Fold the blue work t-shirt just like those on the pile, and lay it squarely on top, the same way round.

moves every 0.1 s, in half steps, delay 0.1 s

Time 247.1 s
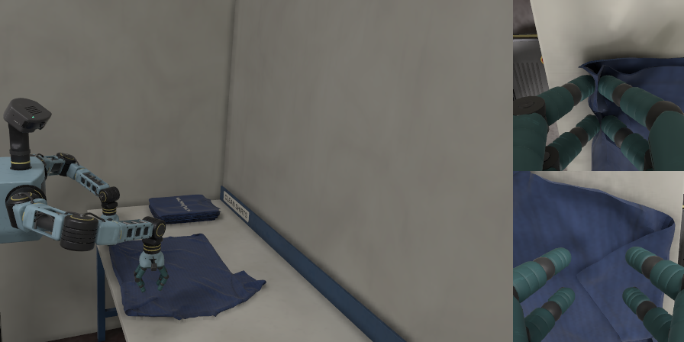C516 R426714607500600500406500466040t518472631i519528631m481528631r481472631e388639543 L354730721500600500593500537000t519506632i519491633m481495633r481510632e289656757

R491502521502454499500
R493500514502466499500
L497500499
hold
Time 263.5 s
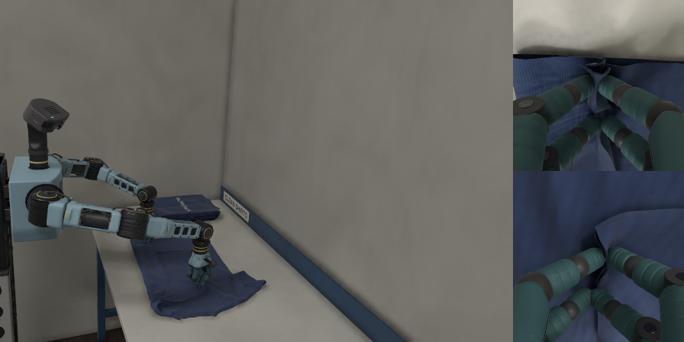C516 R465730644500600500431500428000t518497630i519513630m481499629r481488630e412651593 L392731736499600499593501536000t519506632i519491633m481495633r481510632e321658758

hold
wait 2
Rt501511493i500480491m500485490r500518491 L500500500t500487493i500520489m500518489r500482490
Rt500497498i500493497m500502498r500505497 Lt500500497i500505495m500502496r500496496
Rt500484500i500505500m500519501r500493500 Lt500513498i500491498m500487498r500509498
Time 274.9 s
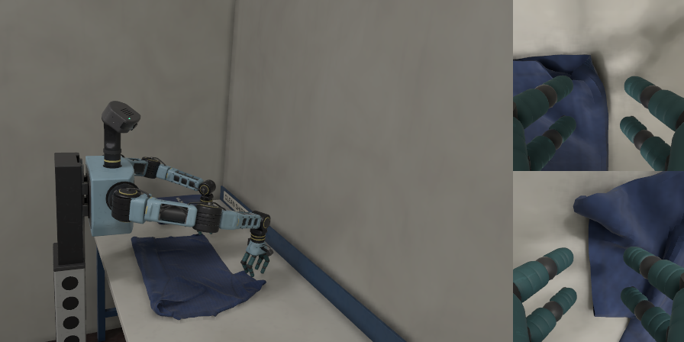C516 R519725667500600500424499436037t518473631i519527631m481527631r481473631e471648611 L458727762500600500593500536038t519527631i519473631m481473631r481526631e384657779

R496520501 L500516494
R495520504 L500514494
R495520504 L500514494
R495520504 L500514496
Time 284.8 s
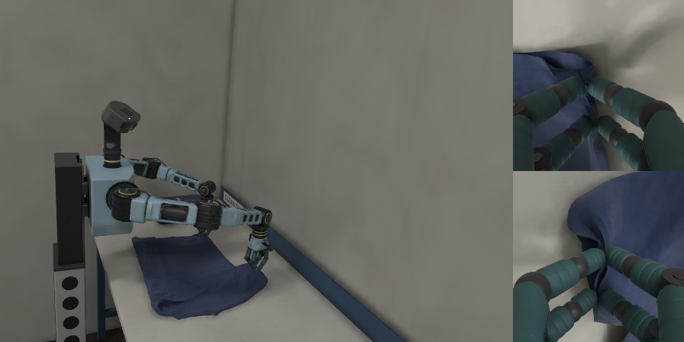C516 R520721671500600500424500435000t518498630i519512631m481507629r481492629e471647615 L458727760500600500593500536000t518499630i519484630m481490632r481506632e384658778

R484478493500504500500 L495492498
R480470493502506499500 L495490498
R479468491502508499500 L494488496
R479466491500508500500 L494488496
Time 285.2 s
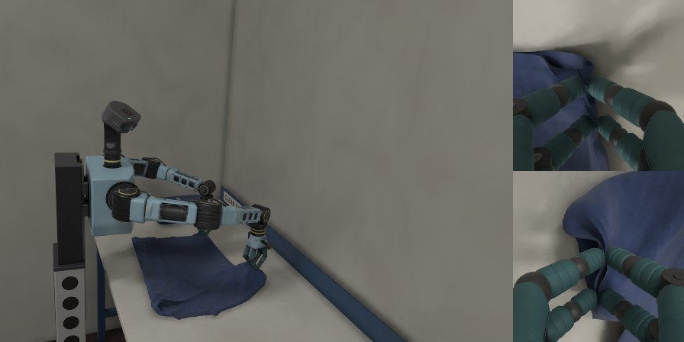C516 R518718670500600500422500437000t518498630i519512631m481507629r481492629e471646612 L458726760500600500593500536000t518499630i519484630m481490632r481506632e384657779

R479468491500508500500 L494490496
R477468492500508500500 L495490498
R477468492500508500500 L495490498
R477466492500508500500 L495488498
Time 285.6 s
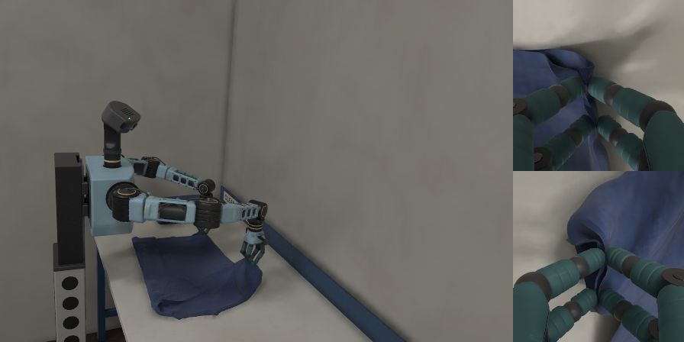C516 R515713669501600500419501441000t518498630i519512631m481507629r481492629e471643608 L457725760500600500593500536000t518499630i519484630m481490632r481506632e383657779

R479466491500510500500 L494488496
R475470491500510500500 L494490496
R471474488501510502500 L494492496
R470476488501510502500 L493492498
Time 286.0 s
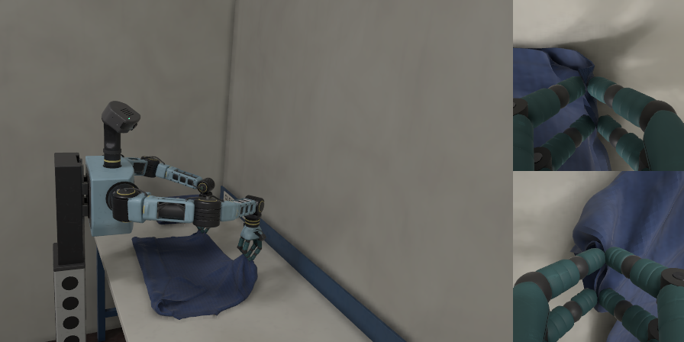C516 R512708668501600500416501445000t518498630i519512631m481507629r481492629e471640604 L456723759500600500593500536000t518499630i519484630m481490632r481506632e383656779

R469478486501510502500e496480478 L493492498
R470478488498510501500e495480483 L493492498
R469478486498510501500 L492494497
R470478488498510501500 L492494497
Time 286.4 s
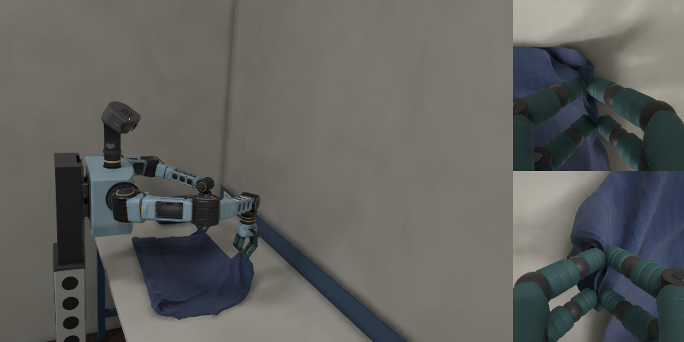C516 R507704666501600500414501450000t518498630i519512631m481507629r481492629e470637599 L455722759500600500593500536000t518499630i519484630m481490632r481506632e382656780

R469480486501510502500 L492494497
R469478486501510502500 L494494496
R469478486501510502500 L494492496
R469478486500510500500 L494492496
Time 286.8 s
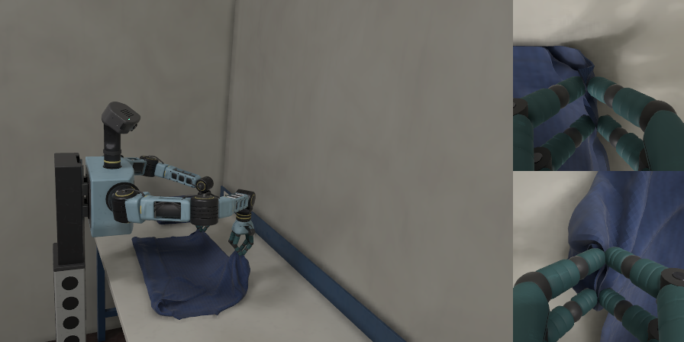C516 R503701664501600500411501455000t518498630i519512631m481507629r481492629e469635596 L455721759500600500593500536000t518499630i519484630m481490632r481506632e381656780

R471480488500510500500 L493494498
R479484491500508500500
L496498500
L497498499
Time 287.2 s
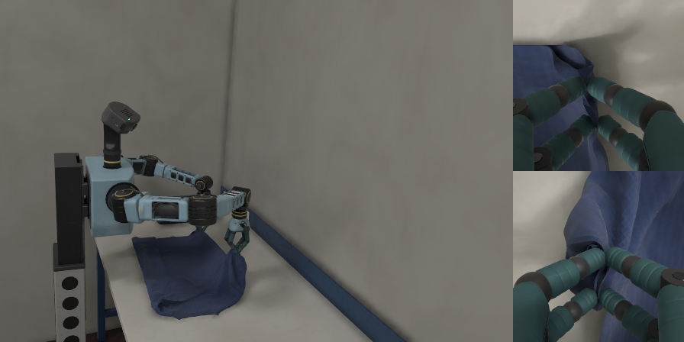C516 R499698662501600500409501459000t518498630i519512631m481507629r481492629e468634592 L454720759500600500593500536000t518499630i519484630m481490632r481506632e381656780

hold
hold
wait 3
B496500500
B483500500
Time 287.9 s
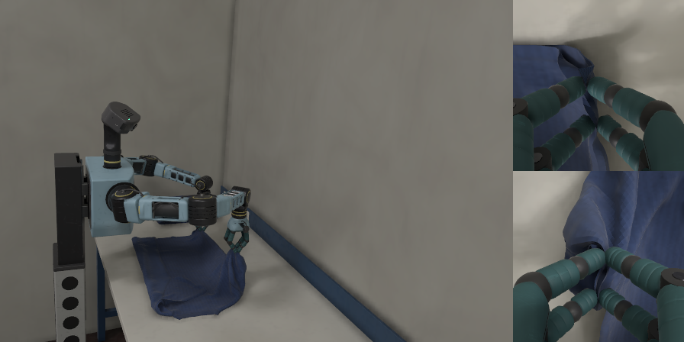C516 R498698662500600500408501460000t518498630i519512631m481507629r481492629e468634592 L454720759500600500593500536000t518499630i519484630m481490632r481506632e381656780

B468501500
B456502500
B452502500
B456501500
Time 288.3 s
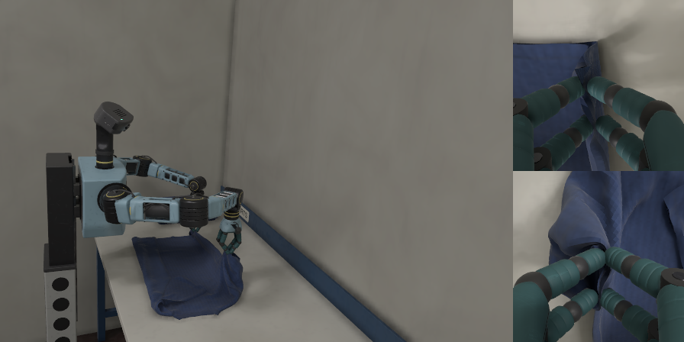C516 R488698658500600500408500460000t518498630i519512631m481507629r481492629e457634587 L443720754500600500593500536000t518499630i519484630m481490632r481506632e369655777

B469500500
B486500500
hold
hold
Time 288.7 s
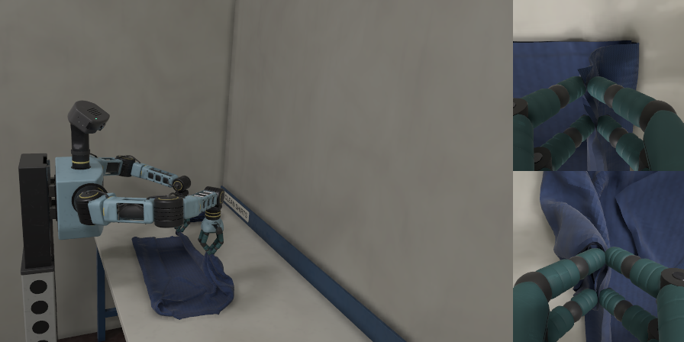C516 R474697652501600501408501460000t518498630i519512631m481507629r481492629e445634583 L429720749501600500593499536000t518499630i519484630m481490632r481506632e358656771

R498500501
hold
hold
hold
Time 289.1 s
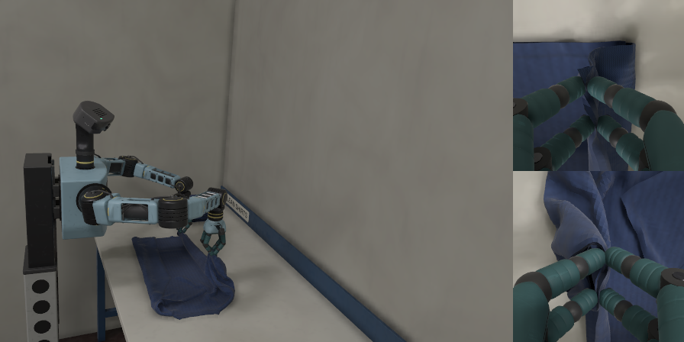C516 R476698653500600500408500460000t518498630i519512631m481507629r481492629e445634582 L431720749500600500593500536000t518499630i519484630m481490632r481506632e358656771

hold
hold
hold
hold
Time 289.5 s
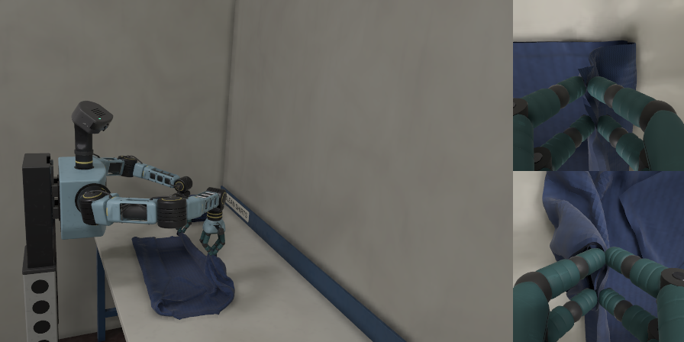C516 R475698653500600500408500460000t518498630i519512631m481507629r481492629e445634583 L431720749500600500593500536000t518499630i519484630m481490632r481506632e358656771

hold
hold
hold
R497500499
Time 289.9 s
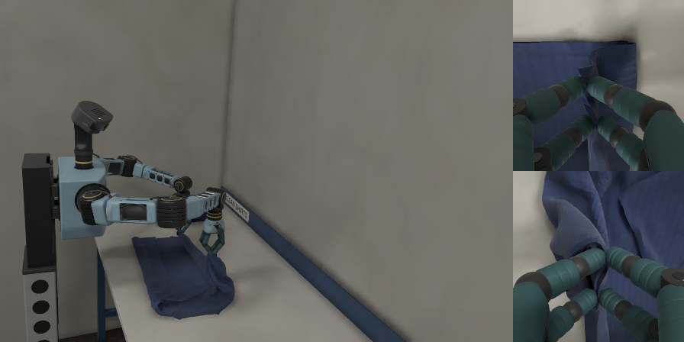C516 R475698653500600500408501460000t518498630i519512631m481507629r481492629e445634582 L431720749500600500593500536000t518499630i519484630m481490632r481506632e358656771

R488502496500504500500 L497500499
R479506491500506500500
R472508489500510500500 L495502498
R470510488500510500500 L495502498
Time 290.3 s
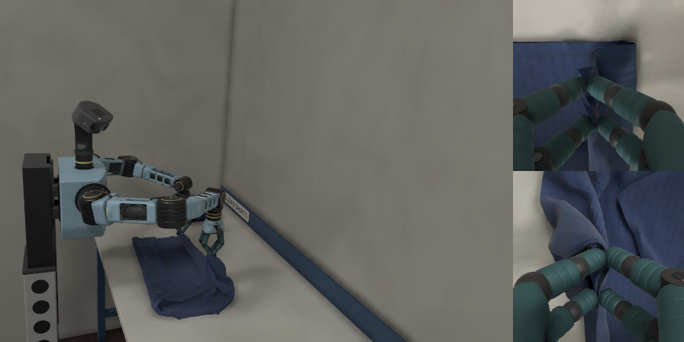C516 R474699653500600500408500461000t518498630i519512631m481507629r481492629e445634582 L431720749500600500593500536000t518499630i519484630m481490632r481506632e358656771

R468510489500512500500 L495504498
R470510488500512500500
R470510488500512500500 L496504500
R470510488500510500500
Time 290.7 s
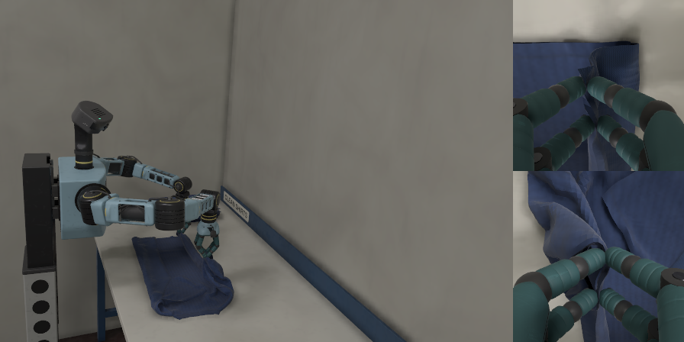C516 R469700651501600500406501467000t518498630i519512631m481507629r481492629e444634579 L430721749500600500593500536000t518499630i519484630m481490632r481506632e357656771

R468510489501510502500 L495502498
R468510489501510502500 L495502498
R470510488500512500500 L495504498
R469510486500512500500
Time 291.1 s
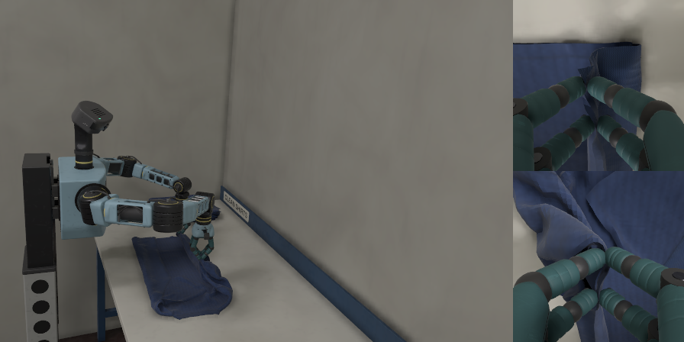C516 R465702649501600500404501472000t518498630i519512631m481507629r481492629e443635576 L430722749500600500593500536000t518499630i519484630m481490632r481506632e357656771

R467510487498512501500 L495504498
R468512489498512501500
R470512488500510500500 L495502498
R470512488500510500500 L496502500
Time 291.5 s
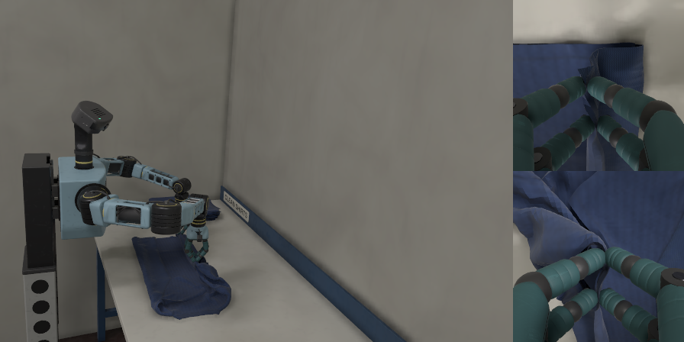C516 R460704647501600500402501479000t518498630i519512631m481507629r481492629e442636574 L429722749500600500593500536000t518499630i519484630m481490632r481506632e357656771

R472516489502510499500 L496504500501500497500
R475520491500510496500 L495504498502500495500
R479526491502508493500 L495506498502500493500
R479528491503508492500 L495506498502500493500
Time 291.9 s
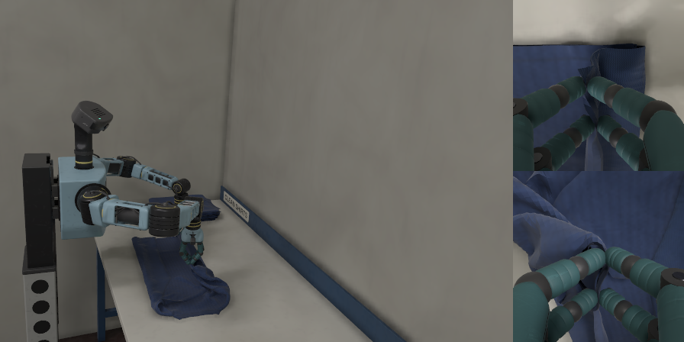C516 R456707646502600500401502485000t518498630i519512631m481507629r481492629e441637571 L429723749501600500593499536000t518499630i519484630m481490632r481506632e356657772

R479528491503508492500 L495506498503500492500
R479528491503508492500 L495506498503500492500
R480528493503508490500 L497504497503500492500
R480528493503508490500e499502496 L497504499503500492500
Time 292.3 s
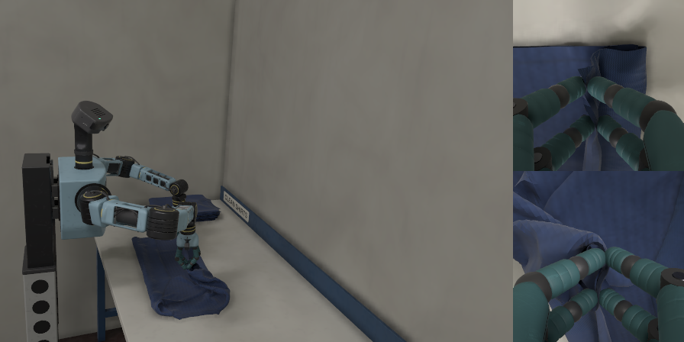C516 R453711644506600501401506489000t518498630i519512631m481507629r481492629e441638570 L428724749505600502593495536000t518499630i519484630m481490632r481506632e354657772

R478528494503508490500e499502498 L496504500502500493500
R479528491503508490500e499504496 L495506498502500493500
R479528491503508490500e499510496 L495506498502500493500
R479528491503508490500 L495506498503500492500
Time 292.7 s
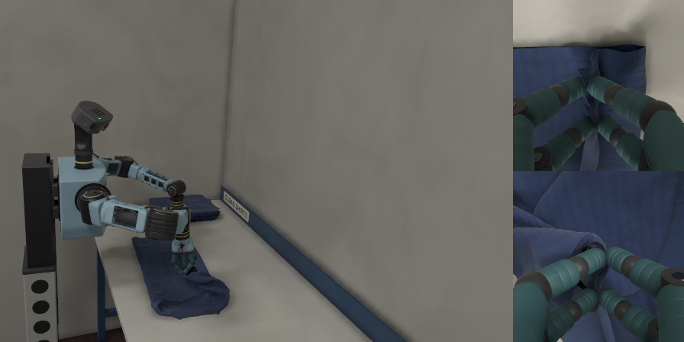C516 R450716643511599503401512494000t518498630i519512631m481507629r481492629e440639569 L428725748509600503593490536000t518499630i519484630m481490632r481506632e352657773

R479528491503508492500 L495506498503500492500
R478528494503506492500 L496506500503500492500
R480528493503508490500 L495506498503500492500
R480526493503506490500
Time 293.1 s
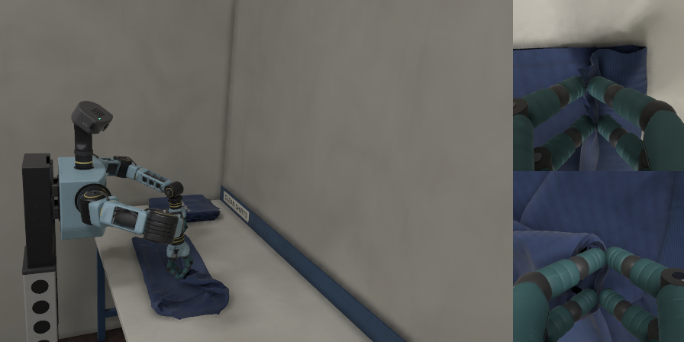C516 R447721642516599504401516498000t518498630i519512631m481507629r481492629e440641568 L428726748513599505592486536000t518499630i519484630m481490632r481506632e350658773

R485518495 L497504497502500495500
R490510495
R495504498
R497500499500502500500
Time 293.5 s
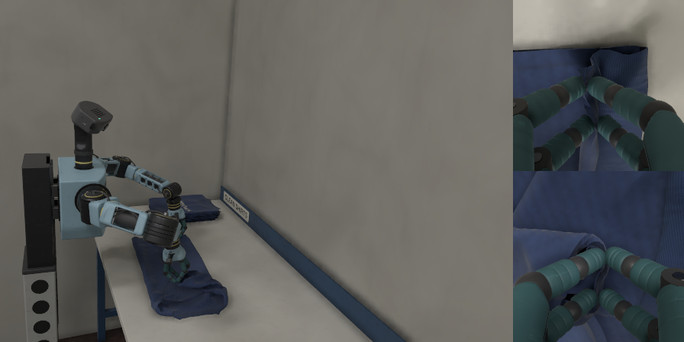C516 R445724641521598504402520501000t518498630i519512631m481507629r481492629e440643568 L428727748516598506592483536000t518499630i519484630m481490632r481506632e349658774

hold
hold
hold
hold
hold
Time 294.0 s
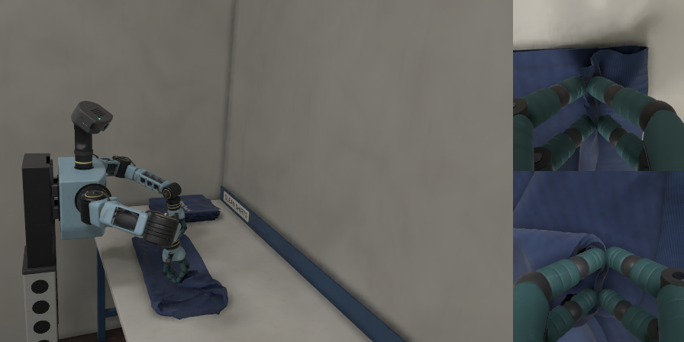C516 R445724641520598504402520502000t518498630i519512631m481507629r481492629e440643568 L428727748516598506592482536000t518499630i519484630m481490632r481506632e349658774

R497500499
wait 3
R495500498500502500500 L497500499499500503500
R492502497501504502500 L496504500497500508500
R488504498501506502500 L495506498495500510500
R488504498501508502500 L495508498495500510500
R488504498501508502500 L493508498495498510500
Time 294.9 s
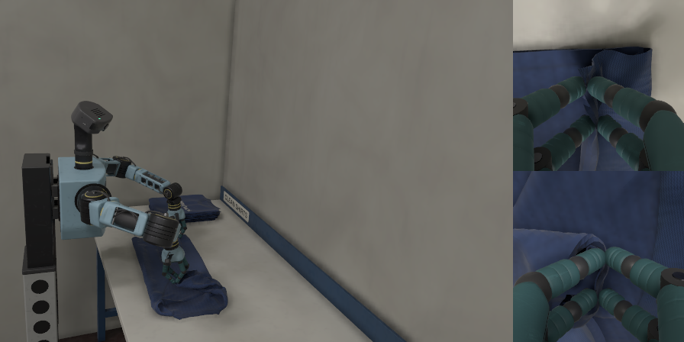C516 R444725641520598504402520503000t518498630i519512631m481507629r481492629e440644568 L427728748513599505592486536000t518499630i519484630m481490632r481506632e350658773

R488504496501508504500 L493508498496498512500
R486504497 L493508498496500512500
R486506497501506504500 L495508498496500512500
R486506497501506504500 L495508498496500512500
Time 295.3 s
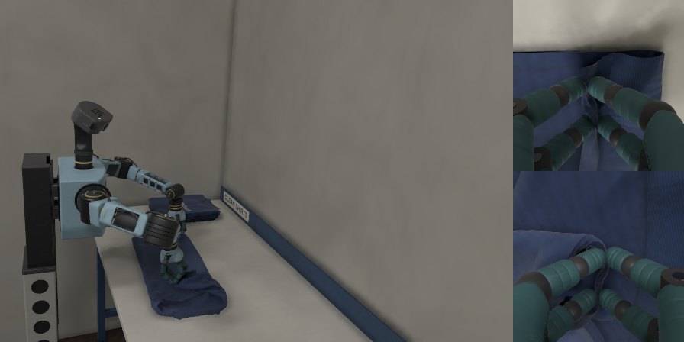C516 R442725641519598503402518508000t518498630i519512631m481507629r481492629e440644568 L426729748507600503593493537000t518499630i519484630m481490632r481506632e352659773

R487504499501508502500 L493506498495500510500
R490502497501506502500 L495504498497500508500
hold
hold
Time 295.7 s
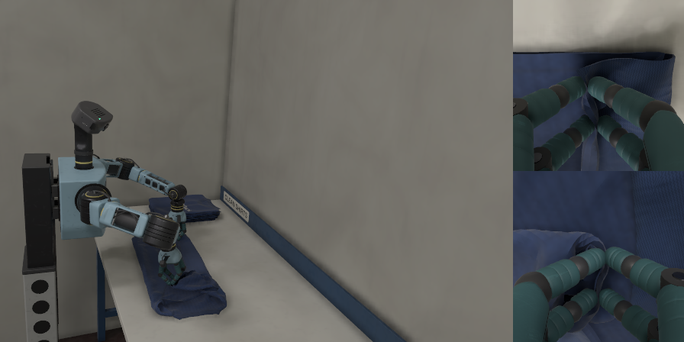C516 R440726641517598503402517511000t518498630i519512631m481507629r481492629e440645568 L425731747501600500593499537000t518499630i519484630m481490632r481506632e354659772

hold
hold
hold
R500500500
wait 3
R498498501t500514492i500476487m500482490 L497500499m500528484
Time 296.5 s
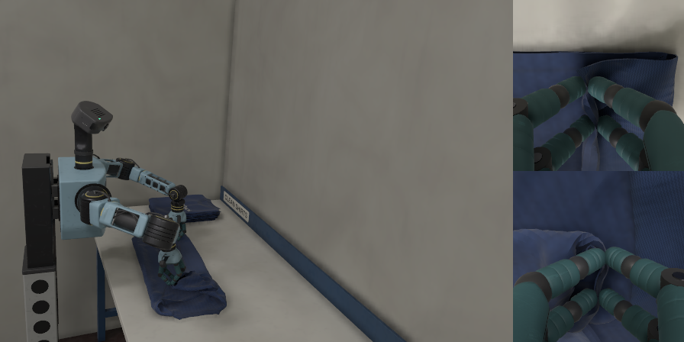C516 R440727641517599503402516512000t518498630i519512631m481507629r481492629e440645568 L425731747500600500593500537000t518499630i519484630m481490632r481506632e354659772

R496498500t500502498i500487494m500493496r500507496 L496502500t500494495i500517493m500519489r500482489
Rt500478502i500512500m500517502r500484502 Lt500510499i500505498m500502496r500501496
R493498498t500465502i500529500m500534502r500467502 L496502500t500521501i500495501m500489499r500515499
Rt500463501i500533501m500536502r500465502 L495500498t500522502i500492502m500487500r500517500
R493498498m500524500r500476500 L495500498t500515501m500487501r500516500
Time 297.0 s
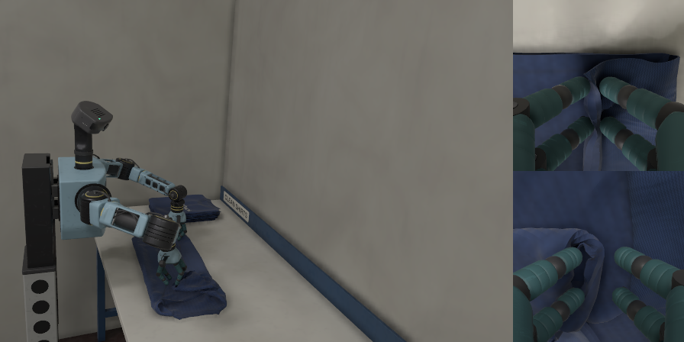C516 R440726641517599503402516512037t518473632i519527631m481526631r481473631e440645568 L425731747500600500593500537013t518513630i519484630m481486630r481512631e354659772

R492496497i500511500r500489500 L495500498t500505500m500494500r500507500
R492496497i500504500m500504500 L495500498m500498500r500502500
R492492497r500499500 L492500497
R494486496 L490498495r500499500
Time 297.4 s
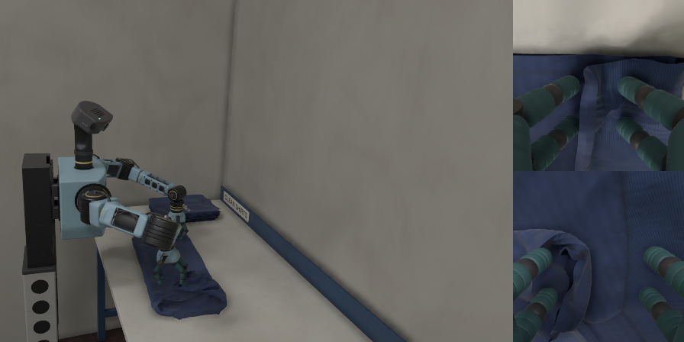C516 R439726640517598503402516512069t518457631i519543631m481543631r481457631e440645568 L424731747500600500593500537028t518522631i519478631m481478631r481523631e354659772

R494482496 L487498494
R493482494 L484498493
R495482493 L484500493
R495482493 L484500493
